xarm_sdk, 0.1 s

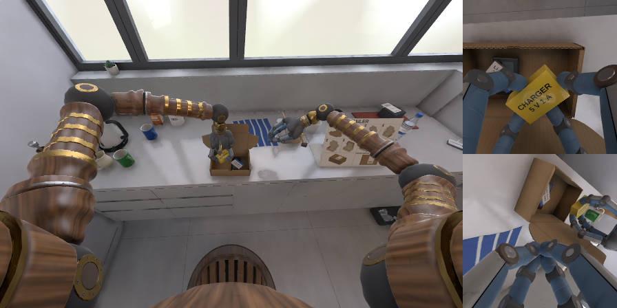R 723 -226 194, 0 77 -64, 34 60 72, 2, tips 0 -10 180, 11 1 181, 0 12 181, -11 1 181. L 658 49 133, -1 0 -100, -70 71 0, 69, tips 0 45 178, 39 0 178, 0 -43 178, -25 0 178. Base. Head 0 52. Camera 114 -2 828, 62 0 -79, 0 -100 0
right.set_servo_cartesian([723.0, -225.9, 194.2, 131.4, -15.2, 167.0])
right.set_gripper_position(11)
right.move_thumb(0.0, -9.9, 180.3)
right.move_index(10.9, 0.9, 180.8)
right.move_middle(-0.1, 12.1, 180.7)
right.move_ring(-10.9, 0.8, 181.1)
left.set_servo_cartesian([658.1, 49.3, 133.0, 179.9, -0.4, -135.2])
left.set_gripper_position(300)
left.move_thumb(0.0, 45.3, 178.2)
left.move_index(38.6, 0.2, 178.1)
left.move_middle(0.0, -43.3, 178.0)
left.move_ring(-25.2, -0.1, 178.2)
base.move(0.0, 0.0, 0.0)
head.move(0.0, 51.6)

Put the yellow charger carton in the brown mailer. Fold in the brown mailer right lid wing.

right.set_servo_cartesian([723.0, -226.2, 194.1, 131.4, -15.2, 166.9])
right.set_gripper_position(0)
right.move_thumb(0.0, -3.8, 176.6)
right.move_index(2.0, 0.7, 176.0)
right.move_middle(0.9, 4.2, 175.7)
right.move_ring(-1.9, 0.6, 176.3)
left.set_servo_cartesian([659.3, 49.7, 126.3, 179.4, 0.6, -134.7])
left.set_gripper_position(237)
left.move_thumb(0.0, 30.8, 172.7)
left.move_index(17.3, 0.4, 168.7)
left.move_middle(0.5, -20.3, 169.0)
left.move_ring(-7.1, -0.3, 169.1)
base.move(0.1, 0.0, 0.0)
